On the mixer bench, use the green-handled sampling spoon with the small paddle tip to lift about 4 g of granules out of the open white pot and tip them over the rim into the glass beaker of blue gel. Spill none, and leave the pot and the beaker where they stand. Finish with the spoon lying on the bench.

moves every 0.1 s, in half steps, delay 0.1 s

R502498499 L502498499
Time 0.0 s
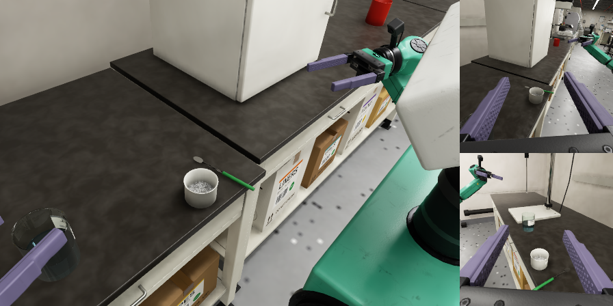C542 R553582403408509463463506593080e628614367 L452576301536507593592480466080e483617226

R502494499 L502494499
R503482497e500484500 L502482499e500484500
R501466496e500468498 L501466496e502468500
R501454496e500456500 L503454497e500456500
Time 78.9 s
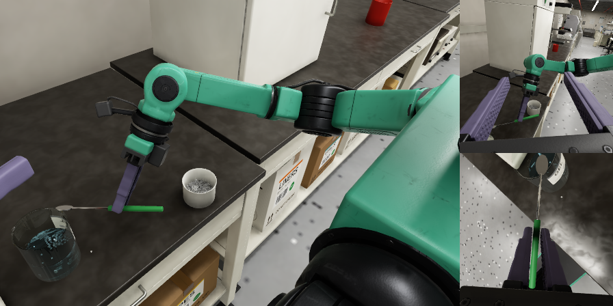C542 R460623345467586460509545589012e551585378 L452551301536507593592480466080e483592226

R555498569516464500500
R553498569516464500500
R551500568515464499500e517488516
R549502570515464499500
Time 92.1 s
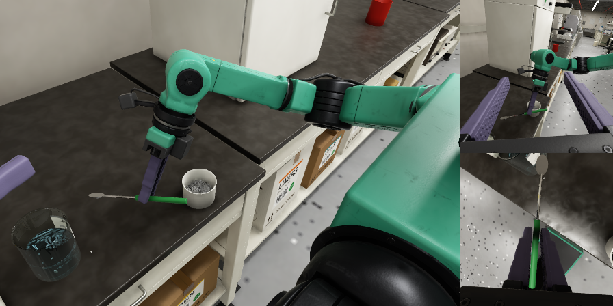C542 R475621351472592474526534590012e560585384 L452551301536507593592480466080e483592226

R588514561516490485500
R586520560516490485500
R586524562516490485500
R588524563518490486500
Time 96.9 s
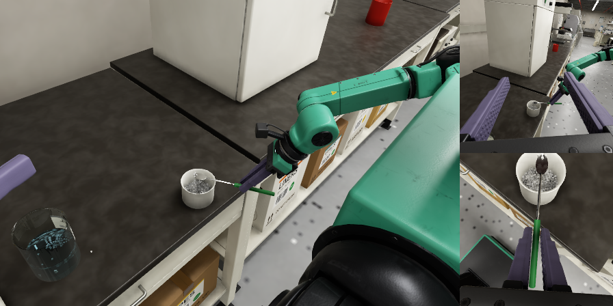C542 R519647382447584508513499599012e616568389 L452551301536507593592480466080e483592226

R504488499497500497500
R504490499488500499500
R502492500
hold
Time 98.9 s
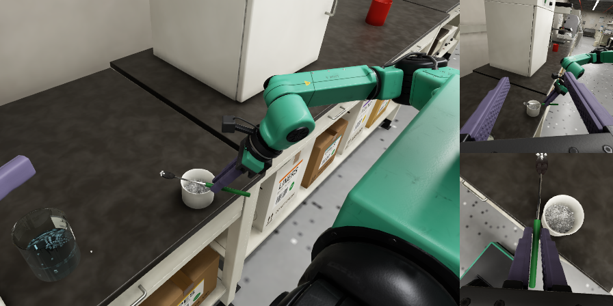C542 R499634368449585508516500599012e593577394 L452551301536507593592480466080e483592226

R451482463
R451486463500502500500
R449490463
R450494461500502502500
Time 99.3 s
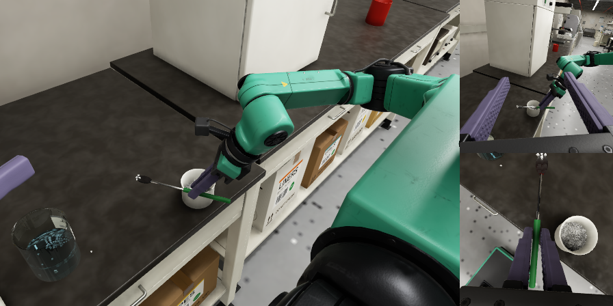C542 R488631360449586509518500598012e578581392 L452551301536507593592480466080e483592226

R448496460501502502500
R448496460501504502500
R448498458
R448498458500502502500
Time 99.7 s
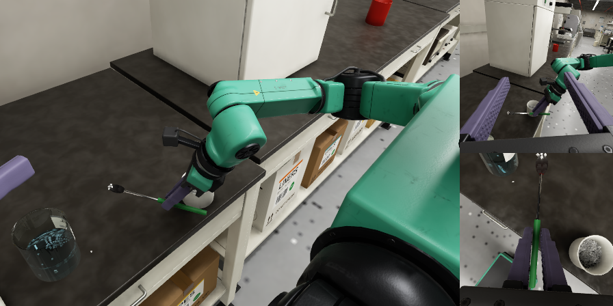C542 R476630352449585511520500598012e564584386 L452551301536507593592480466080e483592226

R446498460
R446496460500502502500
R448496460
R450498461500502502500
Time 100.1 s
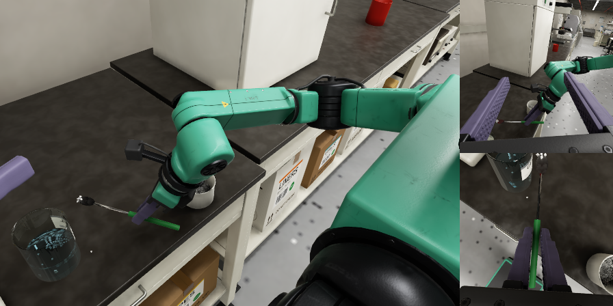C542 R465630344449585511522500598012e554585380 L452551301536507593592480466080e483592226

R453498464500502502500
R460496470500502502500
R469496476
R476498480
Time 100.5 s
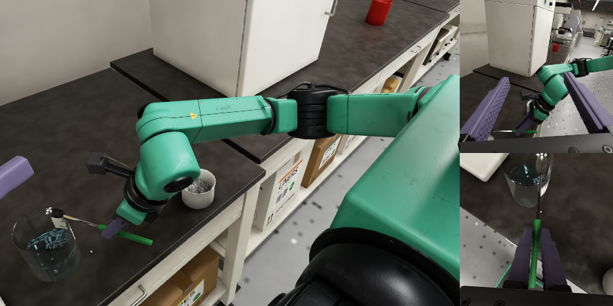C542 R453630335449585512523500597012e542583370 L452551301536507593592480466080e483592226

R481498485500502500500
R488498491
R493496494
hold
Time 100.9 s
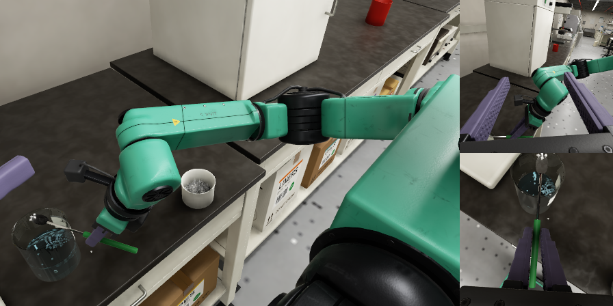C542 R449630332450586513524500597012e539583366 L452551301536507593592480466080e483592226

hold
hold
hold
hold
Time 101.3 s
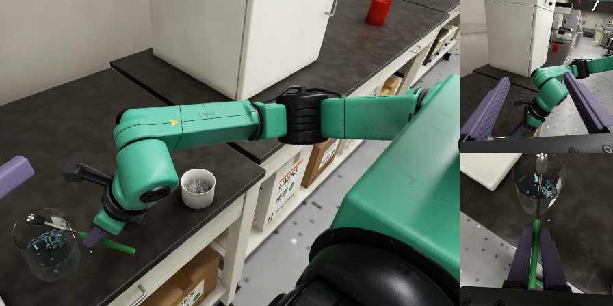C542 R449630332449585513524500597012e539582366 L452551301536507593592480466080e483592226

hold
hold
R504496501494500501500
R504494501486500499500
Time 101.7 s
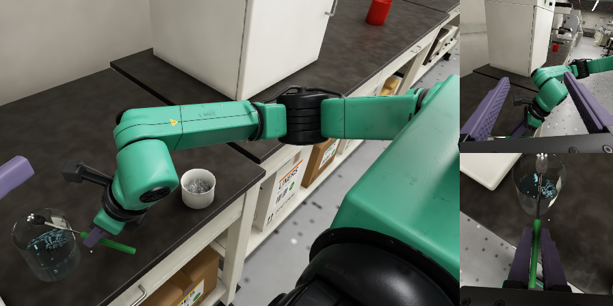C542 R449630332449585512524501597012e539583367 L452551301536507593592480466080e483592226

R504492501476500496500
R504492499468502494500
R504490499464502495500
R504488499464502495500
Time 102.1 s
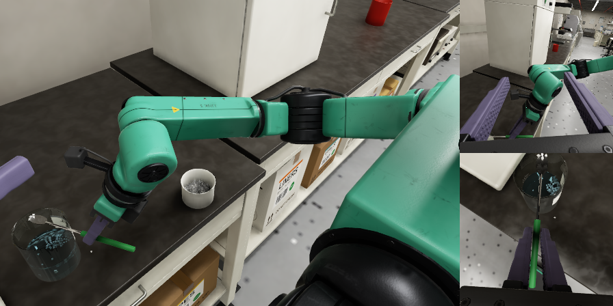C542 R449629332453588496526518595012e542585369 L452551301536507593592480466080e483592226

R504488501462502495500
R504488499462502495500
R504490499462502495500
R504490499464502495500
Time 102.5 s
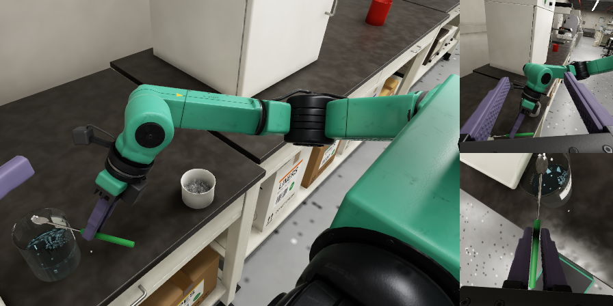C542 R449626332456585472528543586012e544587369 L452551301536507593592480466080e483592226

R504490499468500494500
R504490499474500496500
R502494499484502498500
hold
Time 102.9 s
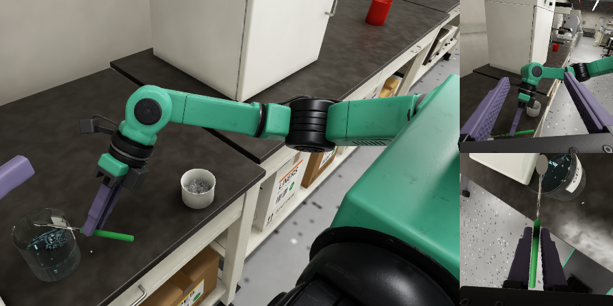C542 R449625332459579454531559574012e545589368 L452551301536507593592480466080e483592226

R504494501506500501500
R505490503516498500500
R505492512525500500500
R506494518533502500500
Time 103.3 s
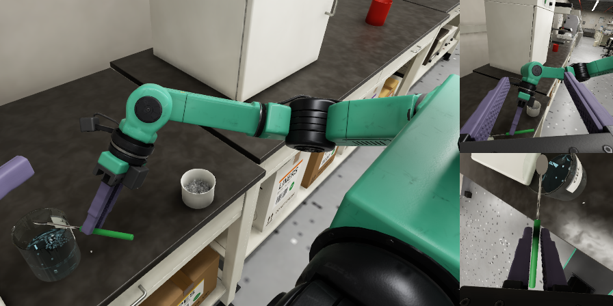C542 R449624332459582460531554578012e544587369 L452551301536507593592480466080e483592226

R506502526533506498500
R506508534533510498500
R507512539533512498500
R506512541534514496500
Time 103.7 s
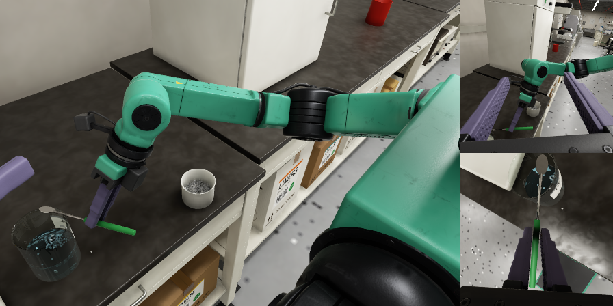C542 R450625337459589480535536587012e543584371 L452551301536507593592480466080e483592226

R506514541534514496500
R506516541533514498500
R506526543529514499500
R507538545523516497500
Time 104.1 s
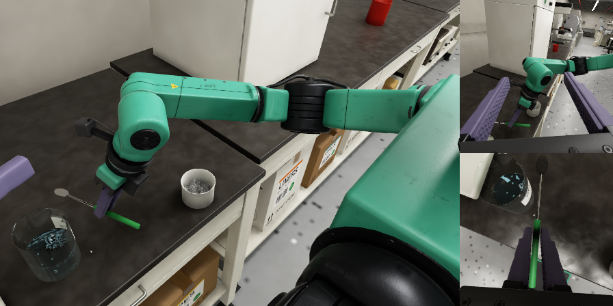C542 R450629346460591507544513589012e541580371 L452551301536507593592480466080e483592226

R508556549515518498500
R508570551509520498500
R509574548504518501500
R509574537502514500500
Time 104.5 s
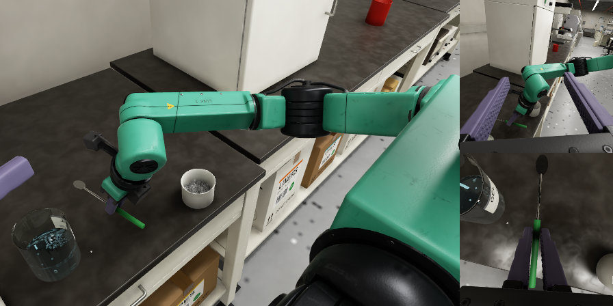C542 R451640357464590523556501583012e541582369 L452551301536507593592480466080e483592226

R506570524502510500500
R505564512500506502500e494512482
R503548503500502502500e493506486
R504532501
